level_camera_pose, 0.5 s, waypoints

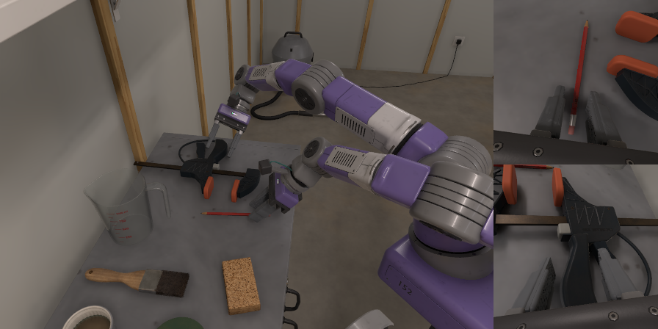R -91 647 836, -40 66 -64, -91 -37 19, 56. L 12 664 610, -64 77 3, 5 0 100, 30. Camera 685, -1 65 76, 100 2 0
R477662459460566436409463519056 L503666402436577503505500600030

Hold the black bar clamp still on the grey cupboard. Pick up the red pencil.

R477663459459566437409462520016 L503667402436576504506500600000
